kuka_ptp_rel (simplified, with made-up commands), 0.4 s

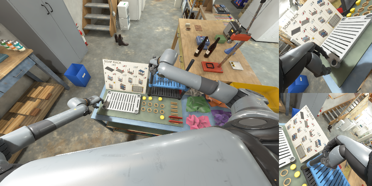R joints 27 56 -43 116 33 -64 46, 581 -186 346, 1 -1 -100, 98 21 1, 15, tips 17 29 123, 25 61 124, 6 61 125, -13 42 57. L joints 22 60 -66 91 49 -16 8, 505 268 107, 0 0 -100, -78 62 0, 19, tips 16 -22 123, 26 -71 125, 6 -44 75, -13 -40 66. Torso joints 917. Base. Head -10 59. Camera 117 -11 856, 51 -9 -86, -17 -99 0

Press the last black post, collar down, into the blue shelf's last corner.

R: PTP_REL {A1 -0.24, A2 -1.38, A3 -1.11, A4 -2.57, A5 -1.18, A6 1.74, A7 -0.45}
R: GRIP(0.0)
L: PTP_REL {A1 0.95, A2 -0.33, A3 -0.76, A4 -0.77, A5 1.18, A6 0.06, A7 -0.59}
L: GRIP(19.0)
